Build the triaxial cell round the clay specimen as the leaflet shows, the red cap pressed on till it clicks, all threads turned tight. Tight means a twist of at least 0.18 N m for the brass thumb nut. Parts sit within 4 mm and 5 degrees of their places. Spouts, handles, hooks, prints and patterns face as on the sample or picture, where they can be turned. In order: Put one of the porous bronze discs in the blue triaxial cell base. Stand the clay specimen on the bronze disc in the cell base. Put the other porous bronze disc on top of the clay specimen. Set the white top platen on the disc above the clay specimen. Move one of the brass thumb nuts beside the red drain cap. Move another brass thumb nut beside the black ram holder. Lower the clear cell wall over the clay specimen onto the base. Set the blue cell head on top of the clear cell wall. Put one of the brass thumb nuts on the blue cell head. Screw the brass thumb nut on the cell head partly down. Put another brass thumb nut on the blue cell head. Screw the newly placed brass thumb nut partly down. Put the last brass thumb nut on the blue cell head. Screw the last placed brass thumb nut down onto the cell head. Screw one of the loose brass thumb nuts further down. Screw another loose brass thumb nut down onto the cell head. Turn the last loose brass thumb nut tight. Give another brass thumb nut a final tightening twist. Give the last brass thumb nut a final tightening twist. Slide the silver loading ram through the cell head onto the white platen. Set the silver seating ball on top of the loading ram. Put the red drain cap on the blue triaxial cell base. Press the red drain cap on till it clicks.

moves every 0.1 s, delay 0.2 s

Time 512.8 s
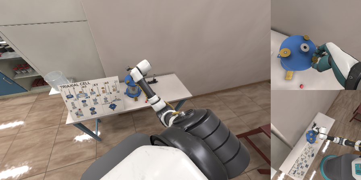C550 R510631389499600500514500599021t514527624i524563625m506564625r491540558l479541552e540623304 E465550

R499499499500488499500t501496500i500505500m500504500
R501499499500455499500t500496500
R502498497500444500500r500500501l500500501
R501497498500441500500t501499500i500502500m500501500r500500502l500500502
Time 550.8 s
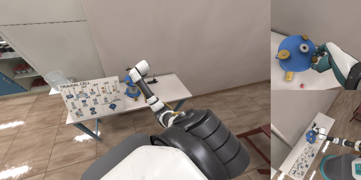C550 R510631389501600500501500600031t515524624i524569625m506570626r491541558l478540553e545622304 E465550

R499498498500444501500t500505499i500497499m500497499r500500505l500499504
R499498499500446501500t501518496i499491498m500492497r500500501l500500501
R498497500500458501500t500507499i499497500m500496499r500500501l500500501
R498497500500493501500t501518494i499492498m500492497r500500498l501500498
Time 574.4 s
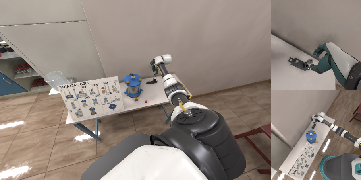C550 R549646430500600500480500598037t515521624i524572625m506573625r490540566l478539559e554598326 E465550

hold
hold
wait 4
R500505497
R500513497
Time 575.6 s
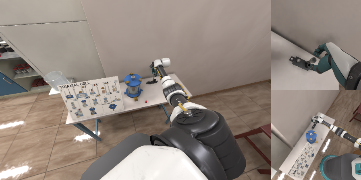C550 R549652430500600500480500598037t515521624i524572625m506573625r490540566l478539559e552599326 E465550

hold
R500498498t500504500i500495500m500495500
hold
R499498498t500504500i500495500m500495500
Rt500503500i500495500m500495500
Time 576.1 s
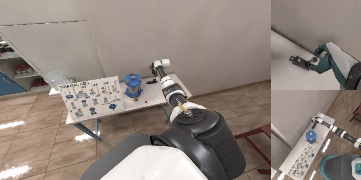C550 R549654430500600500480500598036t515521624i524572625m506572625r490540566l478539559e551599326 E465550

Rt500503500i500495500m500495500
Rt500503500i500494500m500495500
Rt500503500i500494500m500495500
Rt499504500i500494500m500495500
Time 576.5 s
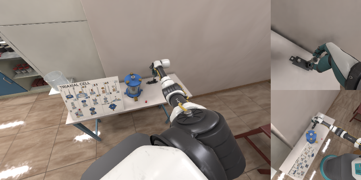C550 R549654430500600500480500598024t515526624i524565626m506565625r490540566l478539559e551599326 E465550

Ri500494500m500495500
Rt500502499i499498499m500499499
Rt501507498i499497498m500498498r500500498l501500499
Rt502513497i499496498m500496498r500500497l501500497
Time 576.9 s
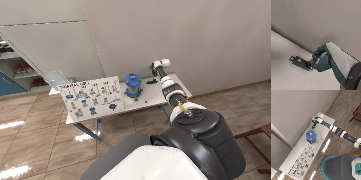C550 R549654430500600500480500598017t515527625i524559626m506560626r490540566l478539559e551599326 E465550

Rt501510498i499497499m500497499
Ri499496499m500496499r500500497
Ri499495498m499495498r500500497l500500498
Rt501508498l500500498
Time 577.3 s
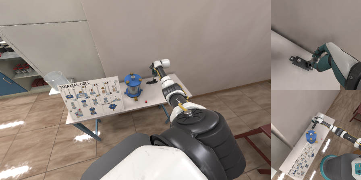C550 R549654430500600500480500598016t515529624i524559625m507561625r490540564l479539557e551599326 E465550

Rr500500497l500501498
hold
R500489498r500500497l500501498
R499474498
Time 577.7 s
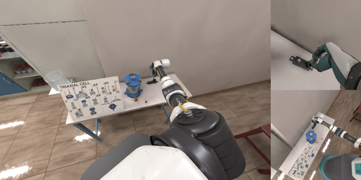C550 R549654430500600500480500598016t515529624i524559625m506560625r491540561l479540555e551599326 E465550

R496457496500499500500
R490447491r499501498l500501498
R480446484500498500500t501510498i499495499
R470451478500497500500t502511497i499494498m500495497
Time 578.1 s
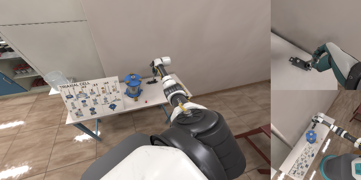C550 R548647429501600500480500598016t515529624i524559625m506560625r491540558l479541553e554599325 E465550

R463458474500496501500t502512497m500494497r500502499
R460462472500495501500
R459463471500495501500
R458463471499495500500t501512497
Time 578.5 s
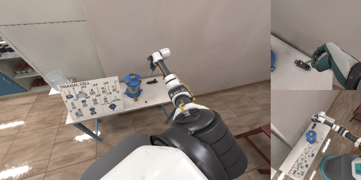C550 R539629423501600500476500597015t516529624i524559625m506560625r490541556l478542551e560600323 E465550

R458463471499496500500
R457463471500496500500
R458463471500495501500
R458463471500495501500
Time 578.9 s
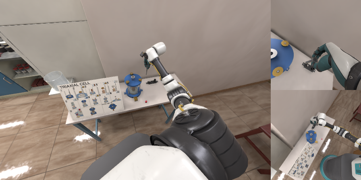C550 R523615412501600500471500596015t516529624i524559625m506560625r490543556l478542551e557602322 E465550

R459464472499495500500
R459466472499496500500
R462476474500496500500
R469494478500497500500
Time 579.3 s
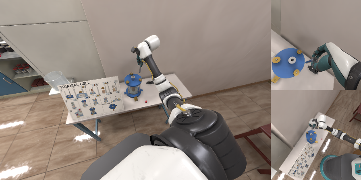C550 R508602401500600501465499594015t516529624i524559625m506560625r490543556l478542551e545604324 E465550

R479511484500498500500
R490519491
R498517496500499500500
R500509499
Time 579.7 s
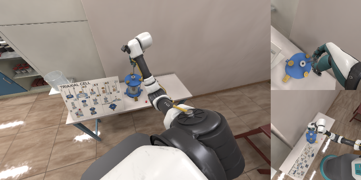C550 R496599393500600501461499592015t516529624i524559625m506560625r490543556l478542551e531607322 E465550

hold
hold
hold
hold
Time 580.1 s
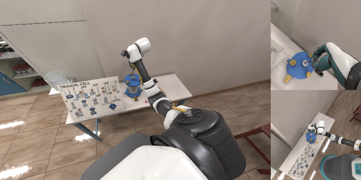C550 R495604393500600500460500592015t516529624i524559625m506560625r490543556l478542551e532610320 E465550

R500499498499500500500
R500500498
R499502498
R499502499
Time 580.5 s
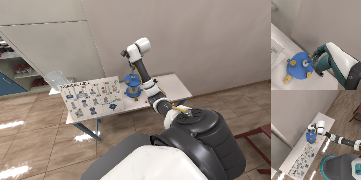C550 R495604393500600500460500592015t516529624i524559625m506560625r490543556l478542551e532610320 E465550

R499503499
R500503498t500513496m500495498
R500503498
R500504498
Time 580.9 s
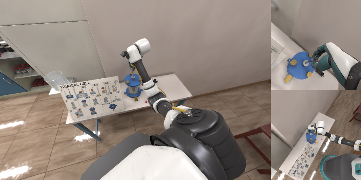C550 R495605393500600499460501592015t516529624i524559625m506560625r490543556l478542551e532610319 E465550

hold
R499498499500500500500
hold
hold
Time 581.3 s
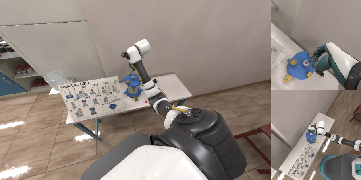C550 R495606393500600500460500592015t515529624i524558625m506560624r490543556l478542551e532611319 E465550

hold
hold
hold
hold
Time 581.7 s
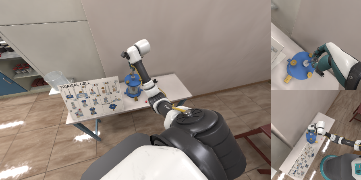C550 R495606393500600500460500592015t515529624i524559625m506560625r490543556l478542551e532611319 E465550

R500499498500500499500
R500501498t502512497
R499502498
hold
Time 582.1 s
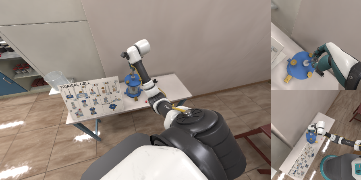C550 R495606393500600500460500592015t515529624i524559625m506560625r490543556l478542551e532611319 E465550

hold
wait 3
R500498499
hold
hold
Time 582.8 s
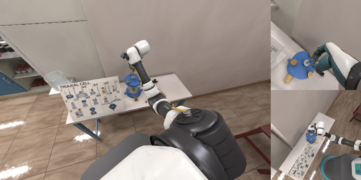C550 R495607393501600500460501592015t515529624i524559625m506560625r490543556l478542551e532611318 E465550

hold
R500508498t503515496i498493498m500493498
R500518498t503521493i498490496m500490496
R500526498t503522493i498489496
R500526499i498488496m499489496
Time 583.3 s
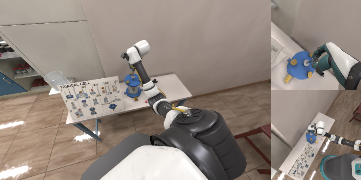C550 R495608393500600500460500592015t515529624i524559625m506560625r490543556l478542551e532612318 E465550

R499522499t503522492
R499517499
R499510498
hold
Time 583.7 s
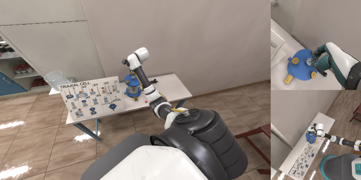C550 R495618393501600500460501592014t516530624i524558625m506559625r490543556l478542551e534616314 E465550

hold
hold
R500499498
R500501498
R500502499
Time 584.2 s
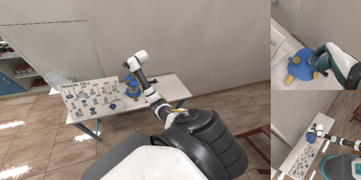C550 R495621393501600500460500592014t516530624i525559625m506560626r490543556l478542551e535617312 E465550

R500504499
R500498499500500500500
hold
hold
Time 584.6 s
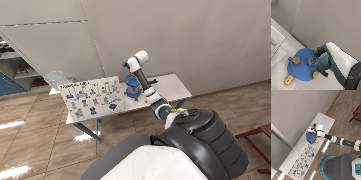C550 R495621393500600500460500592014t516530624i524558625m506560625r490543556l478542551e535617313 E465550

hold
Rt501522493i497488496m500489495
hold
Rt501519494i497489496m500490495
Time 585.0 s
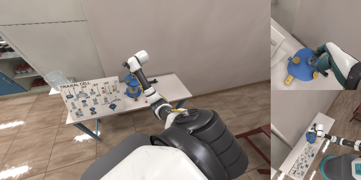C550 R495621393500600500460500592014t516530624i524559625m506560626r490543556l478542551e535617312 E465550

Rt501509497i499495498m500495498
R499499498499500500500t501500500i501501500m499500500
Rt500498500i501503500m499503500
Rt500496500i500505500m500505500
Rt500492500i500512500m500511500r500498502l500499501
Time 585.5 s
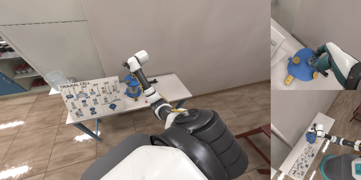C550 R495621393500600500460500592016t516529624i524559626m506560626r490543556l478542551e535617312 E465550

Ri499510500r500498506l501498505
R500498499t499498500i499506500m500505500r500500505l500499504
Rr500499503l500499503
Rr500500502l500500502
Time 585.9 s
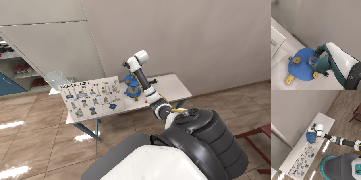C550 R495621393500600499460501592033t516522624i524569626m506570626r490541558l478540552e535617312 E465550

Rr500500502
R501493498r500500502
R502486498501501500500r500500502l500500502
R503480499501502501500r500500502
R503479499r500500502
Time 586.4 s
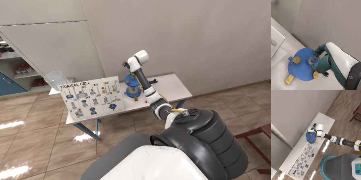C550 R495621393500600499460501592033t515523624i524571626m506570626r490541563l478540557e535616313 E465550

R502484499500502501500r500500502l501500501
R501491498
Rr500499501
Rl500499501
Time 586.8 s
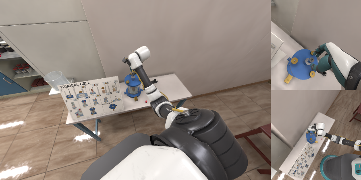C550 R496614393499600500462500593033t515523624i524571626m506570626r490541565l478540558e536614315 E465550

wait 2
Rt500495501i499507501m500494497
Rt500484502i497519502m499482483
Rt500472501i494528500m500473463
Rt500471498i493527497m500482461
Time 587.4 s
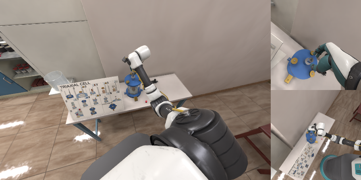C550 R496614393499600500463500593035t515520625i523574626m506567624r490540566l478539560e536614315 E465550

Rt500480497m501493469
hold
Ri499503499m501499492
hold
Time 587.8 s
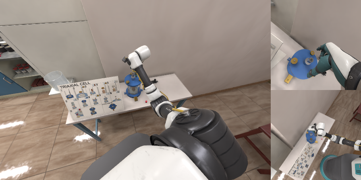C550 R496614393499600500463500593069t515490624i516603625m506544579r490540566l478539560e536614315 E465550

hold
hold
R508501498501504502500t500514502i499491502
R517504498502509505500t500517502i499489502
R527507497502514507500t500515501i500488501
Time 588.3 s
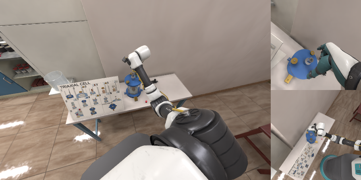C550 R496614393499600500463500593072t515488623i515606624m507543574r490540566l478539560e536614315 E465550

R531507496503517509500t500510500i500489500
R532508496503518509500t500509500i500490500
R531509496503518509500t500512500i500489500
R530509498502518509500t500510500i500490500
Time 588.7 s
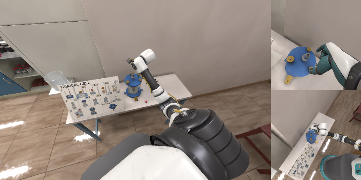C550 R505616393491600503478495598047t515506625i515591626m507543574r490540566l478539560e551615312 E465550

R529509501502518510500t500509500i500489500
R527508505503518510500t500508500i500489500
R525508508503518509500t500502499i500495499
R523508512503518509500t500502500i500496500
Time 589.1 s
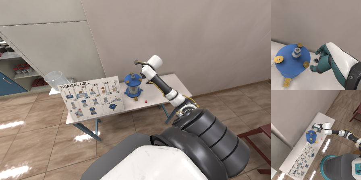C550 R516620393480598510503491600028t515518625i515578626m507543574r490540566l478539560e572609307 E465550

R520508517502519509500t500503499i500495499
R518508521502519509500t501509498i501490498m500500498r500501498l500501498
R516507524502519509500t500503500i500497500m499500500r500501500l501500500
R515507526503518509500t500499501i500503501
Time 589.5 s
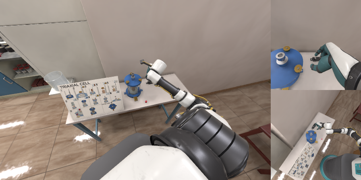C550 R525624398472594519528489596020t515522625i515570625m507543574r490540566l478539560e581604304 E465550

R514506526503518509500r500500501l500500501
R514507525503518509500t500498500
R514507525503518509500
R514510525503518508500
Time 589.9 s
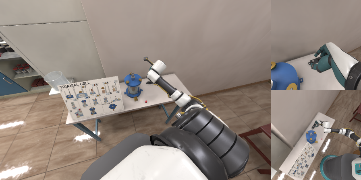C550 R531627408466590529551492586017t515524625i515569626m506543574r490541566l479539559e575608305 E465550

R514514525503518508500
R512526523503517508500
R510539520502514507500
R506549511501509504500
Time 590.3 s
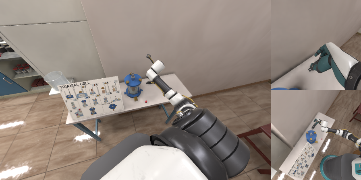C550 R536631418464584540570496571018t515523624i515570626m506543574r490541566l478539559e566611308 E465550

R502551504
R500549499
R500542498
R500532498
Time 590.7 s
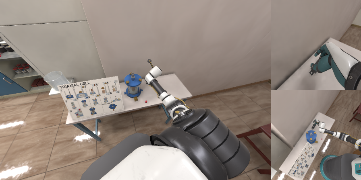C550 R540648424464581546580500561018t515523624i515570626m506543574r490541566l478539559e557616308 E465550

R499524498
R499513499
hold
R500499499
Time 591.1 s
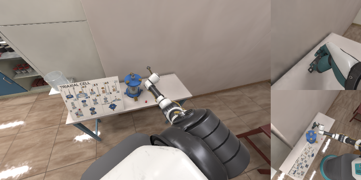C550 R540662424465581546580500561018t515523624i515570626m506543574r490541566l478539559e552618307 E465550

hold
hold
R500506499
R501514499501500500500
R501518498
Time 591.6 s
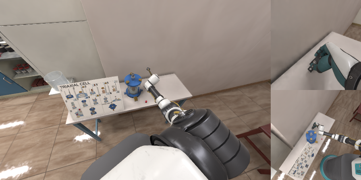C550 R540664424465581546580500561018t515523624i515570626m506543574r490541566l478539559e551619307 E465550

R500514499
R499508499
hold
R500498498
